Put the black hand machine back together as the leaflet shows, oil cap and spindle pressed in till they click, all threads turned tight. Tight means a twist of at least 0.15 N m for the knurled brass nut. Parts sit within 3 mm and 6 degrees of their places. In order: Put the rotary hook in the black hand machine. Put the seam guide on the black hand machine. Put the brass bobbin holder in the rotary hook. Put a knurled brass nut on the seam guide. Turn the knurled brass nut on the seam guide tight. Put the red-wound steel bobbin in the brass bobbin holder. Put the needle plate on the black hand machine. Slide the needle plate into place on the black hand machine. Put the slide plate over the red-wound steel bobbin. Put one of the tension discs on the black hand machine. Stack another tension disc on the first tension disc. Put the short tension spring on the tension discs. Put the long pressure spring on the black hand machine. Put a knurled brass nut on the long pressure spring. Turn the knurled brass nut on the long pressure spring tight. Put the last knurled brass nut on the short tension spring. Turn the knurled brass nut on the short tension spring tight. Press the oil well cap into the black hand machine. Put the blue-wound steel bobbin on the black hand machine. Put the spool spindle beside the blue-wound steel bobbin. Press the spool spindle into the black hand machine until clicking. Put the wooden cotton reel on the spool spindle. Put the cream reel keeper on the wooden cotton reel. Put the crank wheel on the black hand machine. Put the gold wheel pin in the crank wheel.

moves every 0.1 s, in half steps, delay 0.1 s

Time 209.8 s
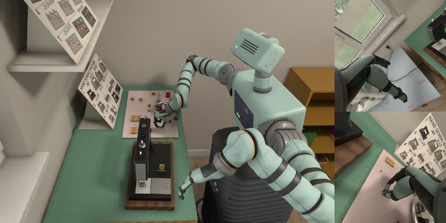C536 R497731531500600500402500521006t513526604i513553605m505537556e543667595 L527656368500600500598500518081t513510603i518411604m503410605e608644338

R509504516
R508508512
R506510508
R503510505
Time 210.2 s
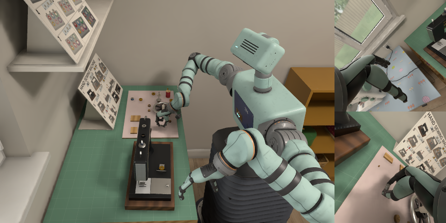C536 R500732534500600500402500521006t513526604i513553605m505537556e546664597 L527656368500600500598500518081t513510603i518411604m503410605e608644338

R503512503
R501512501
R501508501
R503506500
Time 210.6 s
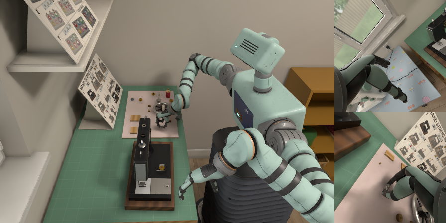C536 R500735535500600500402500521006t513526604i513553605m505537556e547666597 L527656368500600500598500518081t513510603i518411604m503410605e608644338

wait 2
Rt500503499m500500499
Rt500501500i500499500m500500499
Rt500499500i500501500m500500501
Rt500499500i500502500m500500501
Rt500498500i500502500
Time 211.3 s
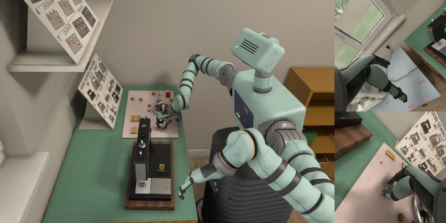C536 R500736535500600500402500521008t513525604i513554605m505537556e547667596 L527656368500600500598500518081t513510603i518411604m503410605e608644338

Rt500497500i500503500
Rt500494500i500506500m500500501
R500496500t500494500i500507500m500500502
R501488501i500505500
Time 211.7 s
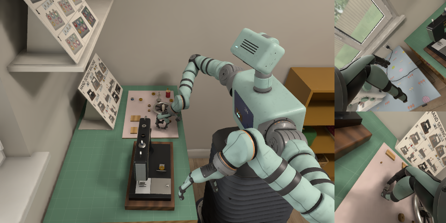C536 R500736535500600500402500521014t513521604i513558605m505537557e547667596 L527656368500600500598500518081t513510603i518411604m503410605e608644338

R501480501i500501500m500500504
R501476501
R503478500497498500500m500500503
R501482501496492499500
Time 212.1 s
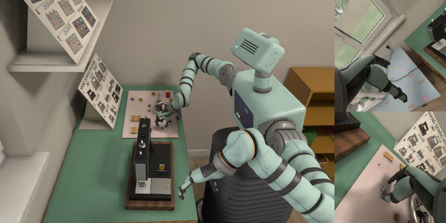C536 R500733535500600500402500521018t512518604i513561605m505536561e547665597 L527656368500600500598500518081t513510603i518411604m503410605e608644338

R501488501494486495500
R500494503488478492500
R500498503485472490500
R500498503485470490500
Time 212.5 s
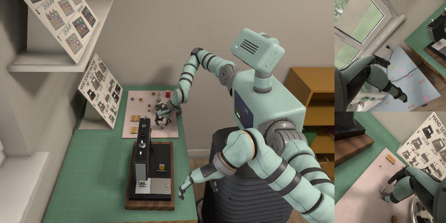C536 R500731535505600494400505508018t513518604i513561605m505536562e549658599 L527656368500600500598500518081t513510603i518411604m503410605e608644338

R499496501484468491500
R497496503484468491500
R499498501484468491500
R500498503484468488500
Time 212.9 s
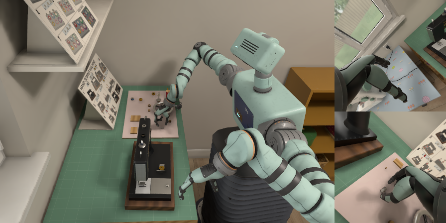C536 R500731535514598485402512483018t513518604i513561605m505536562e552650600 L527656368500600500598500518081t513510603i518411604m503410605e608644338

R500498503484470488500
R499498501484470491500
R497498503484468491500
R497496503485468490500
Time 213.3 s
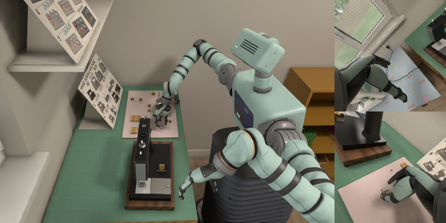C536 R500731535527594478410516459018t513518604i513561605m505536562e551647600 L527656368500600500598500518081t513510603i518411604m503410605e608644338

R499498501485468490500
R500498500484468491500
R500498500484468491500
R500498500484468491500e480530490
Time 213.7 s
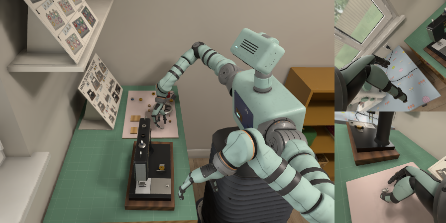C536 R499731536539589476424516438018t513518604i513561605m505536562e549650599 L527656368500600500598500518081t513510603i518411604m503410605e608644338

R500498500484470488500
R500496497484470488500
R500498497484468491500
R499498499484468491500
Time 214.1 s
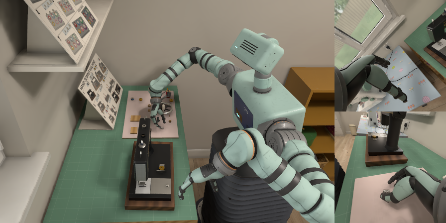C536 R499731535551582476442512420018t513518604i513561605m505536562e545657597 L527656368500600500598500518081t513510603i518411604m503410605e608644338

R500498500485470490500
R500498500487470491500
R500498500487470491500e471548469
R499498499487472491500e480552469
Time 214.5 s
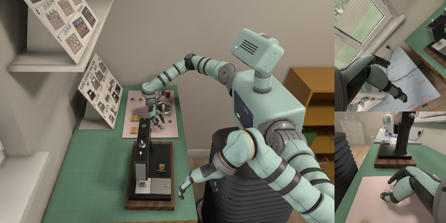C536 R499731535562576480463505407018t513518604i513561605m505536562e539665593 L527656368500600500598500518081t513510603i518411604m503410605e608644338

R501500499491478492500e483544471
R503500500494484495500e489534479
R503498500497490497500
R503498500499496499500e495516490
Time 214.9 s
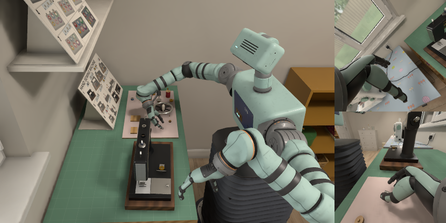C536 R499731535568571484477500403018t513518604i513561605m505536562e536674587 L527656368500600500598500518081t513510603i518411604m503410605e608644338

hold
hold
hold
hold
hold
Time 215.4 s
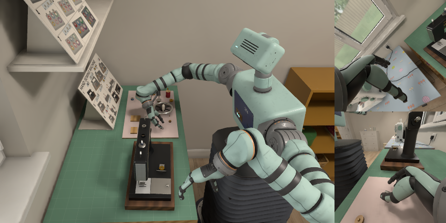C536 R499731535569571485478500402018t513518604i513561605m505536562e536675587 L527656368500600500598500518081t513510603i518411604m503410605e608644338

hold
R500504500t500504500i500496500
R500512500e498518490
R503514500500498500500t500501500i499500500e501524490
R504514501t501507499i501494499m500500499e501522490
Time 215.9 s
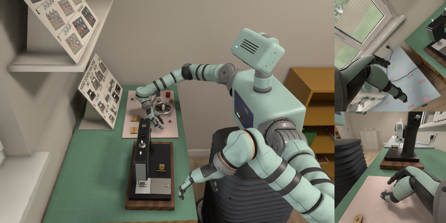C536 R499733535569571484478500402014t513520604i513558605m505536562e536677586 L527656368500600500598500518081t513510603i518411604m503410605e608644338

R501512501t500501500i500499500m500500501e501518490
R501510501t500504499i500495499m499500500e501518490
R503508500t501510497i501490497m500500498e501516493
R503504500t500501500i500499500m500501500e501514493
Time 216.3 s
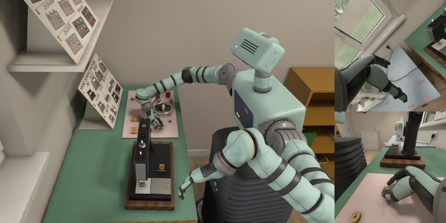C536 R499736535569571485479500402010t513524604i513555605m505536562e537681584 L527656368500600500598500518081t513510603i518411604m503410605e608644338

Rt500504500i500497500m500500499
Rt499493502i499507502m500500502
R501498501
Rt499493501
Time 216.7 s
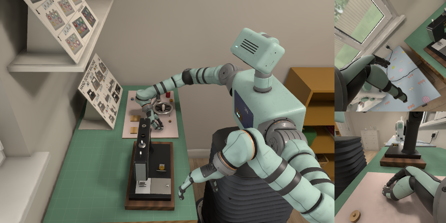C536 R499737535569571485479500402004t513528603i513552604m505537561e537683584 L527656368500600500598500518081t513510603i518411604m503410605e608644338

Rt499500501i500499501
Rt499504500i500497500
Ri500496500
R503500500t499505500i500494500
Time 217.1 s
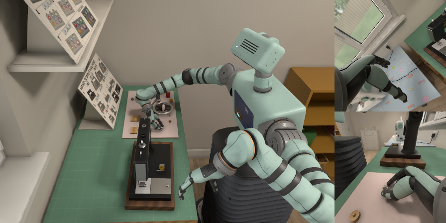C536 R499737535569571485479500402008t514525605i513554606m505537563e537683583 L527656368500600500598500518081t513510603i518411604m503410605e608644338

Rt499504500
Rt499504500i500494500
Rt499502499i500496499
Rt500505499i501493498m500500498
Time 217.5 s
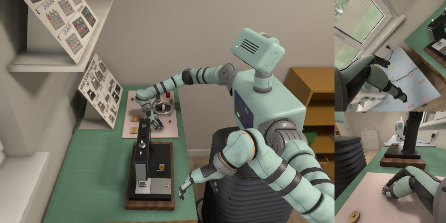C536 R499737535569571485479500402002t514529605i513550606m505537563e537683583 L527656368500600500598500518081t513510603i518411604m503410605e608644338

Rm500500497
Rt500505499
Rm500500497
Rm500500497
hold
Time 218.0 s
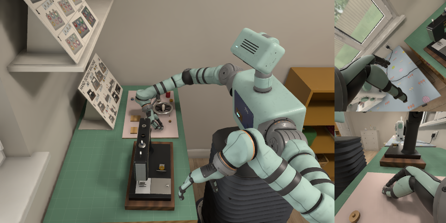C536 R499737535569571485479500402001t514529605i513549606m505537559e537683583 L527656368500600500598500518081t513510603i518411604m503410605e608644338

hold
R504494501502500507500
R504488501504500517500
R504482501504500525500m500500499
R506480500506500532500
